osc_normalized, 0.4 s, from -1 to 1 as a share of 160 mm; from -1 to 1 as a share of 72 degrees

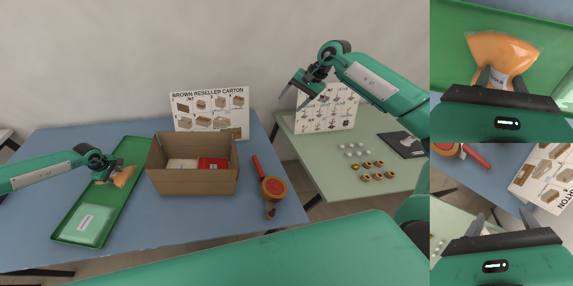R 620 -438 315, 18 25 -95, 69 65 30, 80. L 594 374 20, 9 -3 -100, -93 34 -9, 47. Base. Head -11 49. Camera 129 -17 699, 65 -13 -75, -20 -98 0

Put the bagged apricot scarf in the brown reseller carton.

[0.000, 0.000, 0.000, 0.000, 0.000, 0.000, -0.45, 0.003, -0.002, -0.001, -0.004, 0.004, 0.000, 0.45, 0.000, 0.000, 0.000, 0.000, 0.000]
